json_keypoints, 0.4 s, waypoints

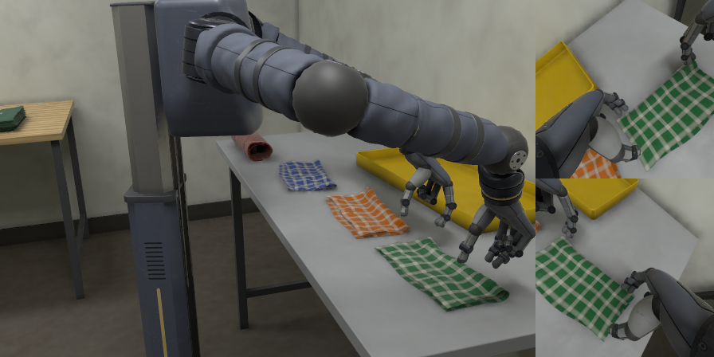R 518 -311 78, -37 2 -93, 81 49 -32, 65, tips 15 7 125, 24 87 125, 6 87 125, -10 41 65, -21 39 59. L 463 -118 78, -30 -26 -92, -94 -10 33, 66, tips 15 -6 124, 24 -87 125, 6 -87 125, -10 -41 65, -22 -39 59. Base. Camera 203 -1204 530, -5 95 -32, 100 4 -4
{"right": {"points": [562.4, -312.8, 189.6, 483.0, -331.5, 91.8, 552.3, -290.1, 64.7], "thumb": [15.0, 6.7, 124.6], "index": [23.7, 86.6, 125.2], "middle": [6.4, 87.1, 125.1], "ring": [-9.9, 40.8, 65.0], "little": [-21.3, 39.5, 59.3]}, "left": {"points": [499.1, -86.8, 188.2, 423.3, -121.9, 92.0, 503.5, -113.1, 63.6], "thumb": [14.8, -6.5, 124.3], "index": [23.5, -86.7, 125.0], "middle": [6.1, -87.3, 124.8], "ring": [-9.9, -41.0, 64.6], "little": [-21.5, -39.3, 59.3]}, "base": [0.0, 0.0, 0.000]}

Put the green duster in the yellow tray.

{"right": {"points": [523.8, -303.4, 197.0, 475.4, -341.9, 85.7, 525.6, -274.5, 73.0], "thumb": [15.2, 7.0, 124.6], "index": [23.0, 87.4, 125.3], "middle": [6.7, 87.8, 125.2], "ring": [-9.9, 39.8, 66.0], "little": [-21.0, 39.5, 59.3]}, "left": {"points": [495.4, -109.5, 194.5, 426.5, -112.6, 87.3, 507.0, -136.6, 70.6], "thumb": [14.6, -7.0, 124.5], "index": [23.4, -86.1, 124.7], "middle": [5.7, -88.0, 125.1], "ring": [-9.9, -39.9, 66.2], "little": [-21.1, -39.4, 58.8]}}
